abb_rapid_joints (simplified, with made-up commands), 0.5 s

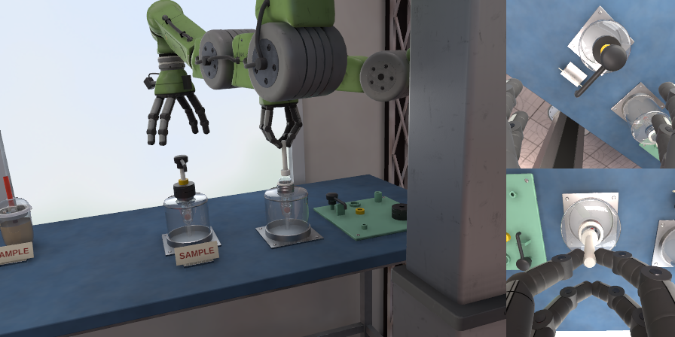R joints -32 17 46 53 113 156 55, 514 69 239, 0 -1 -100, 0 100 -1, 7, tips 19 -12 146, 18 11 147, -18 6 146, -18 -4 146. L joints 15 -3 86 33 116 153 -130, 520 319 286, 0 -1 -100, 65 -76 0, 126, tips 18 74 147, 18 -74 147, -18 -74 147, -18 74 147. Torso joints 840. Base. Camera -458 411 424, 94 -25 -24, -28 -96 -7
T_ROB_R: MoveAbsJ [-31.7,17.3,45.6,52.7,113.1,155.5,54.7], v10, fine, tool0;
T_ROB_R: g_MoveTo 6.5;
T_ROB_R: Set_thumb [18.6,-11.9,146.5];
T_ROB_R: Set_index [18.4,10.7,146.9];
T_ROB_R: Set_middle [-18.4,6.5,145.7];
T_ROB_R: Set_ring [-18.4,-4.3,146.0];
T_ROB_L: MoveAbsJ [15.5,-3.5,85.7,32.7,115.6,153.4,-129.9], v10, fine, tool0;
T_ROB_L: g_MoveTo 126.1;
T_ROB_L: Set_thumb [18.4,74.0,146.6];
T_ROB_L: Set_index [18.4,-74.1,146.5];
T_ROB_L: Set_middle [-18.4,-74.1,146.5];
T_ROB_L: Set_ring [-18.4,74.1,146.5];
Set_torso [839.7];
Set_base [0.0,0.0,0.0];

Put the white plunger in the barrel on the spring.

T_ROB_R: MoveAbsJ [-31.8,17.5,43.5,53.2,116.6,151.6,58.3], v30, fine, tool0;
T_ROB_R: g_MoveTo 0.0;
T_ROB_R: Set_thumb [18.6,-0.2,141.6];
T_ROB_R: Set_index [18.4,-6.6,139.0];
T_ROB_R: Set_middle [-18.4,-8.3,138.3];
T_ROB_R: Set_ring [-18.4,10.3,138.4];
T_ROB_L: MoveAbsJ [15.5,-3.6,85.5,33.0,115.7,153.3,-129.7], v10, fine, tool0;
Set_torso [841.1];
Set_base [0.1,0.0,0.0];
